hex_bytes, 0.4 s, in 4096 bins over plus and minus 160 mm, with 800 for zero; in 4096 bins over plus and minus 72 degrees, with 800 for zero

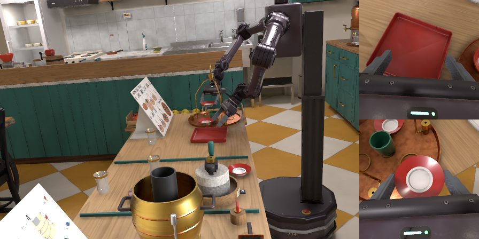R 130 584 2134, -38 71 -60, -85 0 53, 93. L 141 576 1727, -70 71 -8, -12 0 99, 108. Base. Camera 651, -3 30 95, 100 10 0

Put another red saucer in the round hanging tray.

88179D8F8800800800351800800800800800800056800800800
